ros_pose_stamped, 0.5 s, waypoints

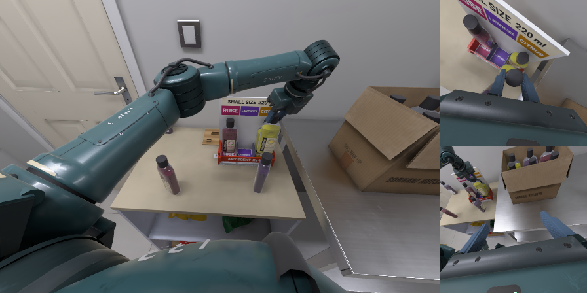R 225 -468 409, 74 34 -59, 40 -92 -3, 110. L 587 3 238, 32 25 -92, 61 -79 0, 32. Base. Head 20 42. Camera 108 28 507, 69 25 -67, 34 -94 0
right_pose: {position: {x: 0.2253, y: -0.4679, z: 0.4094}, orientation: {x: -0.874, y: -0.172, z: -0.442, w: 0.107}}
right_gripper: {position: 0.1100}
left_pose: {position: {x: 0.5867, y: 0.0026, z: 0.2380}, orientation: {x: -0.926, y: -0.318, z: -0.195, w: 0.066}}
left_gripper: {position: 0.0320}
base: {forward: 0.0000, left: 0.0000, turn_left: 0.000}
head: {pan: 0.348, tilt: 0.741}

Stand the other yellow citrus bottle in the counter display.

right_pose: {position: {x: 0.2252, y: -0.4678, z: 0.4096}, orientation: {x: -0.874, y: -0.172, z: -0.442, w: 0.107}}
left_pose: {position: {x: 0.5952, y: 0.0059, z: 0.2322}, orientation: {x: -0.924, y: -0.321, z: -0.195, w: 0.066}}
left_gripper: {position: 0.0000}
base: {forward: -0.0001, left: 0.0002, turn_left: 0.000}
